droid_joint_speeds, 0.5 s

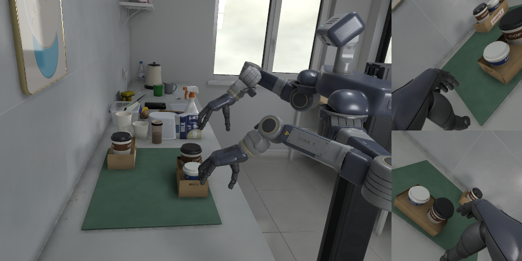R joints 36 103 -77 115 70 -76 65, 453 -42 206, 9 3 -100, 94 33 9, 96, tips 15 -9 124, 21 103 125, 4 103 126, -13 104 122, -28 102 104. L joints 87 88 -86 129 61 -60 45, 426 269 138, 14 -1 -99, -99 7 -14, 68, tips 15 -6 124, 21 -89 126, 4 -88 125, -12 -89 122, -27 -90 109. Torso joints 545. Base. Camera 437 1084 584, 8 -94 -33, -99 -10 6

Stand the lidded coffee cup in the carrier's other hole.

done
